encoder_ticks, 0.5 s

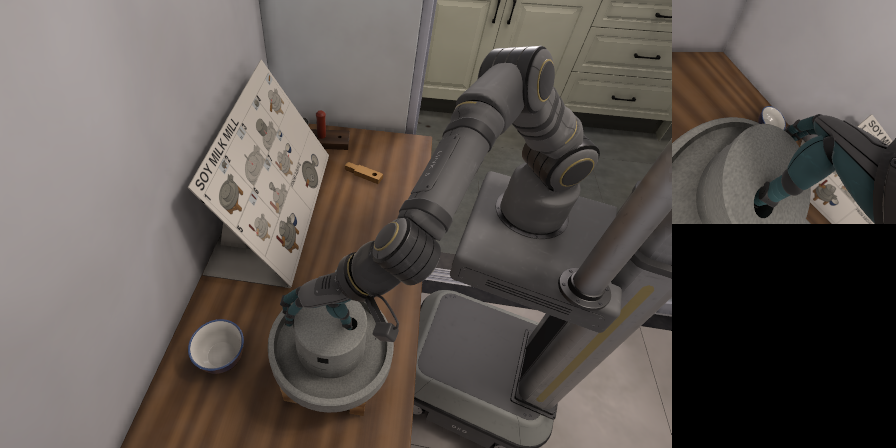R joints -42 36 39 82 -64 61 85, 326 474 163, 3 0 -100, 96 27 3, 76, tips 13 -5 104, 21 84 105, 5 83 105. Torso joints 506. Base. Camera 157 753 761, 29 -59 -75, -90 -43 -1
1568,2453,2488,2981,1320,2744,3016,76,13,-5,104,21,84,105,5,83,105,506,0,0,2048

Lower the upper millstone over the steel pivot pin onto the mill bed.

1630,2387,2518,3017,1371,2721,2939,80,14,-6,104,21,86,105,5,86,105,506,0,0,2048
